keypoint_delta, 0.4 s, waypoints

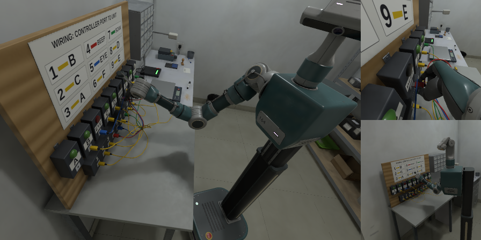R -217 557 785, -57 81 13, 19 -2 98, 2, tips 9 34 123, 16 58 125, 7 45 63, -10 43 56, -21 41 51. Base. Camera 1562, 10 65 76, 99 -15 0

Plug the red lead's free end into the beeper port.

R492504498499499502497499493t510529488i506469485m500500500r500500500l500500500 B500500500
